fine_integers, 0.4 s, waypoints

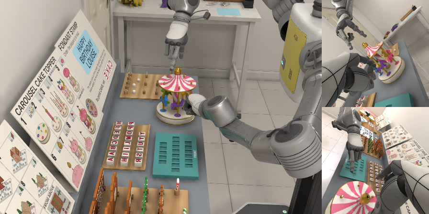R 525 -70 1143, 0 0 -100, 38 93 0, 69, tips 9 -7 134, 18 109 135, 6 47 84, -11 44 71. L 472 117 1009, 30 -34 -89, -28 86 -42, 0, tips 27 -85 102, 31 -119 131, 5 -44 70, -10 -41 63. Base. Camera 560 1314 1768, 1 -86 -51, -100 -3 3
52466,-7040,114269,6042,30784,-13,6866,919,-676,13405,1771,10932,13532,623,4689,8447,-1079,4355,7101,47231,11723,100938,-5063,27985,-5817,0,2716,-8519,10218,3078,-11851,13075,535,-4359,7027,-1049,-4095,6332,0,0,0

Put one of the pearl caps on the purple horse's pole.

52420,-7629,114593,5100,30963,-24,6619,977,-391,13308,1650,10525,13520,647,4695,8081,-1080,4361,7045,47218,11698,100977,-5066,27987,-5817,0,2735,-8495,10249,3085,-11833,13102,554,-4322,7062,-1047,-4102,6333,-61,27,6
